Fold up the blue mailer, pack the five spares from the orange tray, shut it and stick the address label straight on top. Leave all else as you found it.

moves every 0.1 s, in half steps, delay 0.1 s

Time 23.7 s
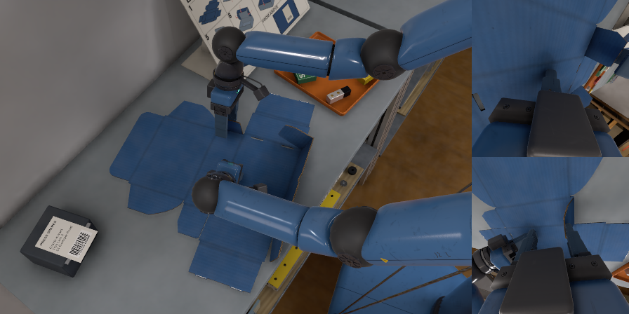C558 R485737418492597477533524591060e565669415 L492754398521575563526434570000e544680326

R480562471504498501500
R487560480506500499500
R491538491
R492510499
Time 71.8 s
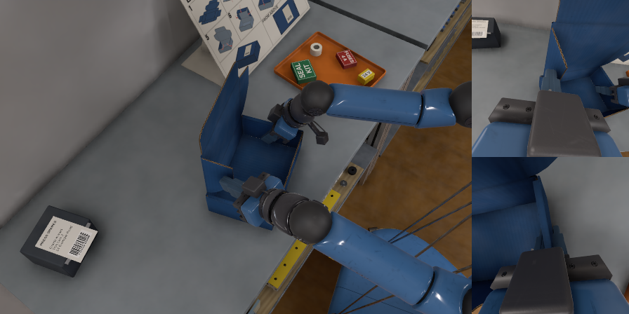C558 R511752426455588517534499594014e616694404 L487717375428540557562500579000e594695298

L477510569505482507500
L471506556503486505500
L470504538502490502500
L477504519
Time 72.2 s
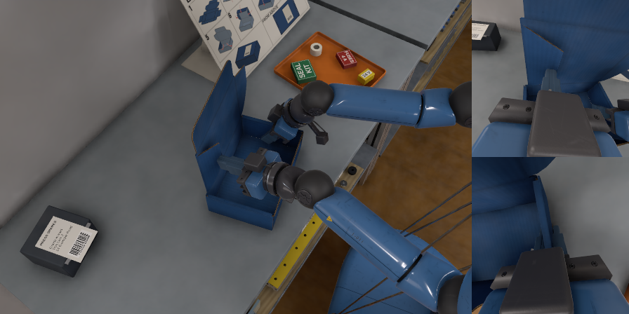C558 R511752426455588517534499594014e616694404 L483718388419534548551500586000e586695305

hold
L494504501
hold
hold
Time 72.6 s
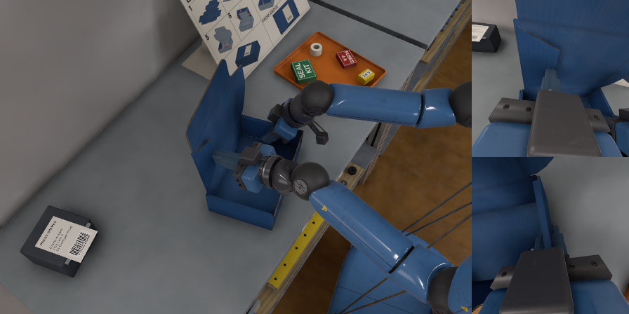C558 R511752426455588517534499594014e616694404 L482718390419534547550500586000e585695305

hold
hold
L491506503
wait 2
L494504501
hold
R496520501 L511498492
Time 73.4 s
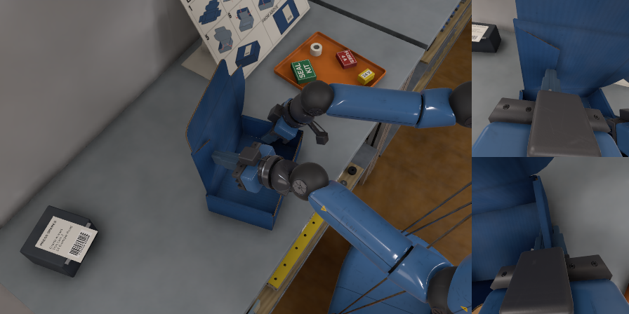C558 R511752426455588517534499594014e616694404 L481718390419534547550500586000e585695306

R495508503502500500500 L547486473
R495502503500500500520 L572482452
R496500501 L575484434
R506484499 L558490440
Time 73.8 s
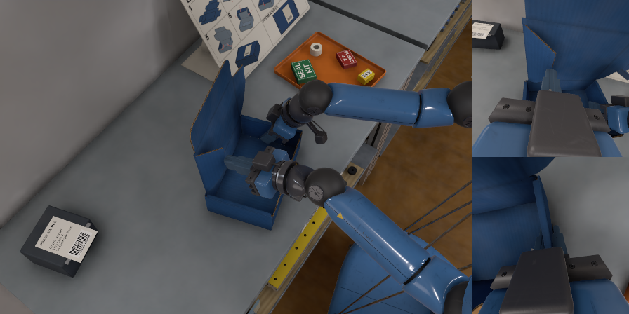C558 R511752426456588517534499594015e616695404 L493715382419535547550500586000e596694293

R517454494 L529496470
R521430493
R515422494
R512422502502500498526 L498502500
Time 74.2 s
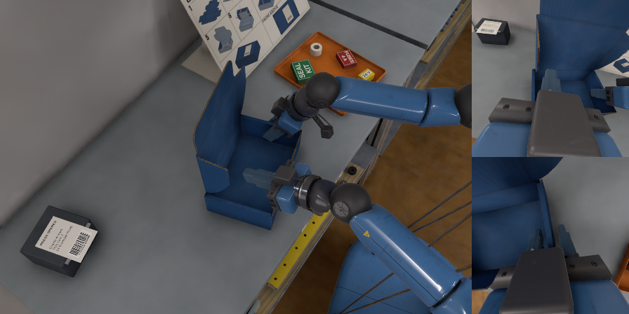C558 R515741425455588517534499594034e620695404 L499714376419534547550500586000e600693289

R512422512509502495500
R517422521515502492500
R520424527520502491500
R516442527518502491500
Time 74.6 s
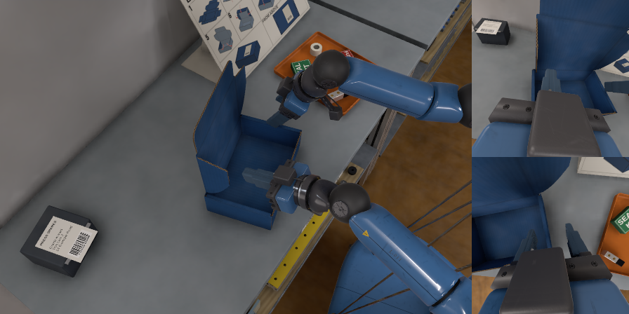C558 R518723428459587525535489593060e618695404 L498714376419534547550500586000e600693289

R508472515
R501492504
hold
L500500500
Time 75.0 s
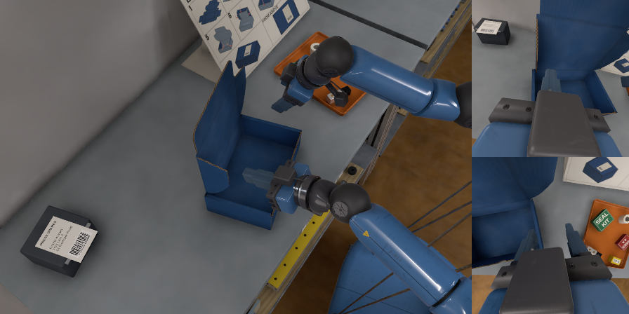C558 R520718431462587531535483592060e617694404 L498715376419534547550500586000e600693289

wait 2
R502500498 L502498498
L506496499
R502500498
hold
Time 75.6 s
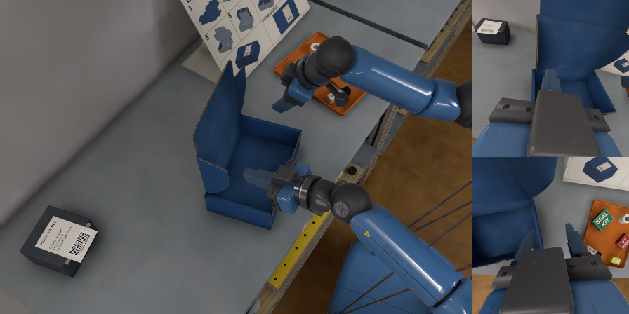C558 R520718431462587531535483592060e617695404 L499714376419534547550500586000e600693288

hold
hold
L512504463496496489500
L523506425489492476500
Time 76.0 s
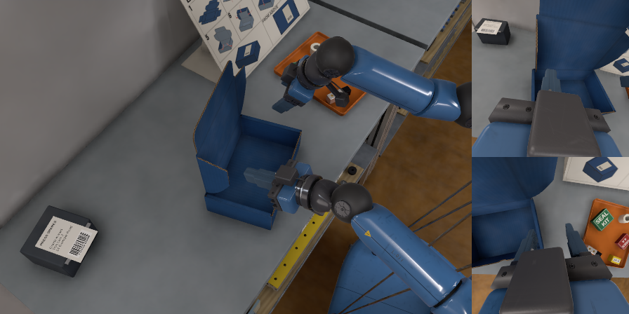C558 R520718431462587531535483592060e617695404 L500714372419538546549500587000e602693287

R502500500502500500500 L526506409488492474500
L522506406488492474500
L522506406486492472500
R500500500 L522506408486494472500
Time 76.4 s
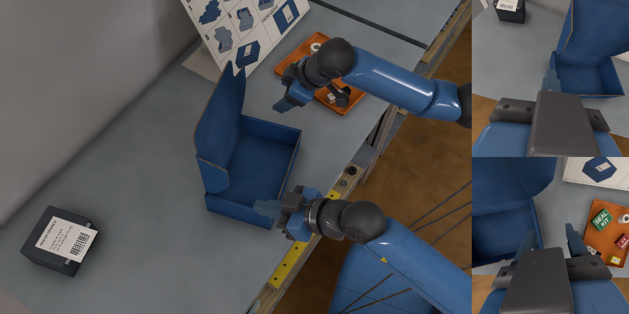C558 R520718431461587531535482592060e617695404 L506716352427558536544499590000e613690284

L525506413488494472500
L526504421487492476500
L517502452492494485500
hold
